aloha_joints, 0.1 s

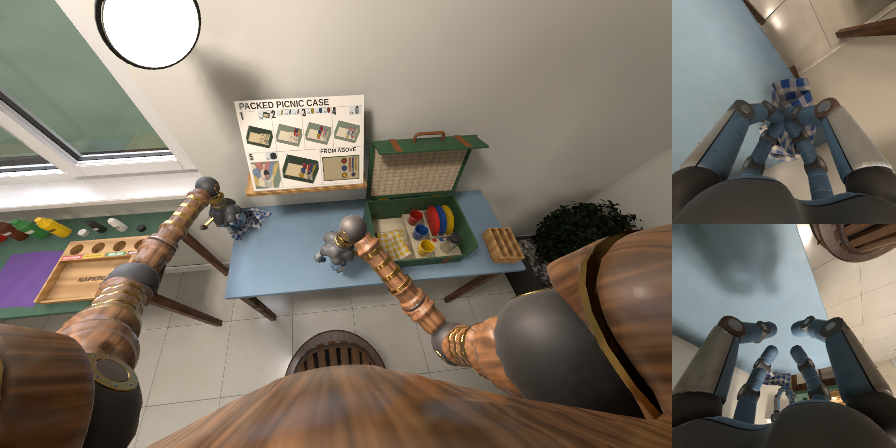R joints -90 -15 59 122 20 -99 -65, 479 -35 169, 14 24 -96, -25 95 20, 36, tips 0 -28 179, 28 0 179, 0 28 179, -27 0 179. L joints 49 48 -78 64 48 -81 -69, 736 399 81, -1 -1 -100, -12 99 0, 1, tips 0 12 173, 11 -1 173, 0 -9 171, -9 2 172. Torso joints 555. Base. Camera 106 -7 1005, 53 -7 -84, -13 -99 0
[0.847, 0.842, -1.367, 1.110, 0.838, -1.410, -1.207, 0.00, 0.000, 0.012, 0.173, 0.011, -0.001, 0.173, 0.000, -0.009, 0.171, -0.009, 0.002, 0.172, -1.569, -0.255, 1.032, 2.124, 0.344, -1.719, -1.137, 0.18, 0.000, -0.028, 0.179, 0.028, 0.000, 0.179, 0.000, 0.028, 0.179, -0.027, 0.000, 0.179, 0.555, 0.000, 0.000, 0.000]

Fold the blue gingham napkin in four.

[0.873, 0.833, -1.373, 1.156, 0.825, -1.416, -1.194, 0.00, 0.000, -0.007, 0.160, -0.018, 0.000, 0.150, 0.000, 0.018, 0.150, 0.018, 0.000, 0.150, -1.569, -0.256, 1.032, 2.124, 0.344, -1.719, -1.136, 0.18, 0.000, -0.028, 0.179, 0.028, 0.000, 0.179, 0.000, 0.028, 0.179, -0.028, 0.000, 0.179, 0.555, 0.000, 0.000, 0.000]
